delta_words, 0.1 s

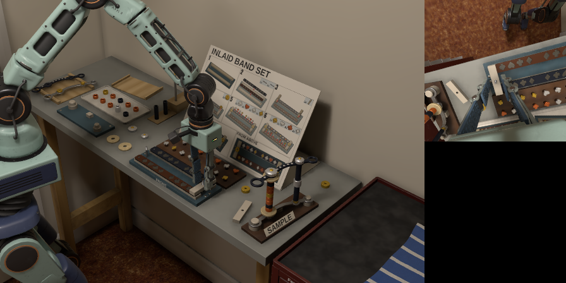R -28 1035 1342, 1 100 0, -72 1 69, 32. Base. Camera 1093, 0 56 83, 100 0 0

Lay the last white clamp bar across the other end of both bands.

R right 4 up 20 away 5 tipnear 1 B500500500
